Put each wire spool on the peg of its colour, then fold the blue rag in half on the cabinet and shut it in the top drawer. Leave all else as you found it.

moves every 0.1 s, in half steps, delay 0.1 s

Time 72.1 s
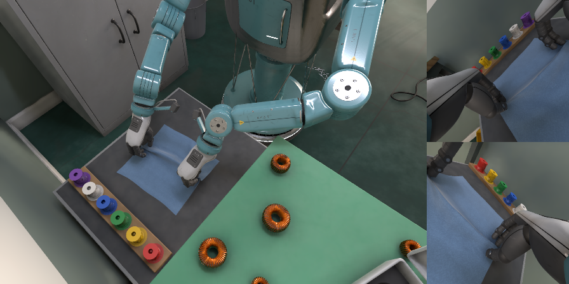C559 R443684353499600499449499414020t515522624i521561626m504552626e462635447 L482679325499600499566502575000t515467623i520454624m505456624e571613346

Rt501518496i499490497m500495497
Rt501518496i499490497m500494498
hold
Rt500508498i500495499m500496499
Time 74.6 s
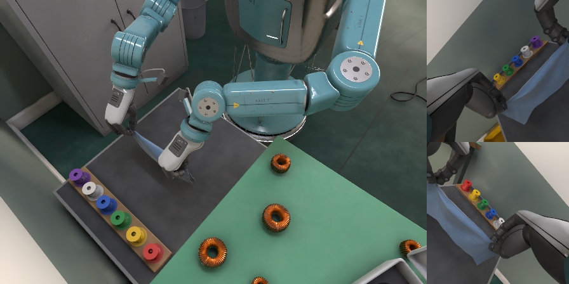C559 R440652351500600500447500415000t516536624i522550625m505546625e456623442 L476652320500600500570500572000t515467623i520454624m505456624e566600343

hold
hold
hold
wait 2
R509514510 L509514510
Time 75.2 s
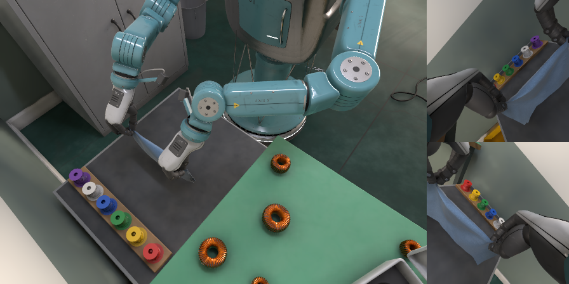C559 R440652351500600500447500415000t516536624i522550625m505546625e457623442 L476652320500600500570500572000t515467623i520454624m505456624e566600343

R517530520 L517530520
R526546531 L527546528
R533552535 L531552536501500498500
R537552541501500498500 L537552542503502497500
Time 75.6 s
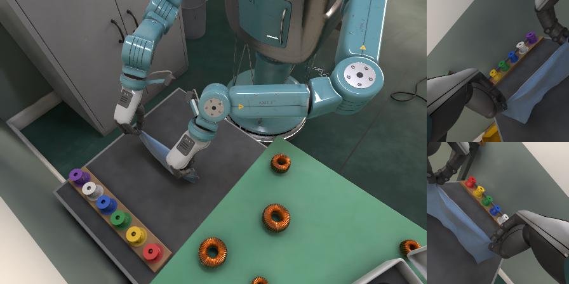C559 R444659356500600500447500415000t516536624i522550625m505546625e457629446 L480659324500600500569500572000t515467623i520454624m505456624e570603343

R540546546503502497500 L540546546503502497500
R543540549507502496500 L545540549505504495500e532512496
R545534551509500494500e504530534 L545534551506504492500e530508495
R545530551509500494500e504526534 L546530553506504492500e528508497
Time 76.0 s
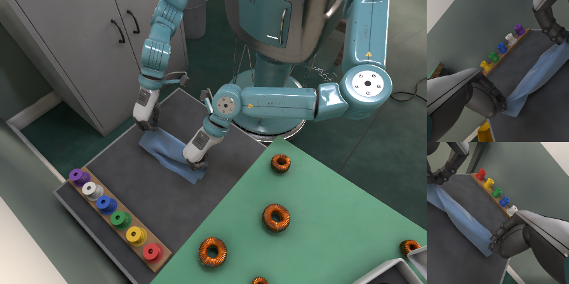C559 R453668366502600503446504416000t516536624i522550624m505546625e459638454 L489668334503600503571496570000t515467623i520454624m505456624e577607342

R546530553509502494500e508526533 L546530553508506492500
R548530552509502494500 L546530553508506492500
R546530553509500494500 L546530553508504492500
R545528551509500494500 L546530553506504492500
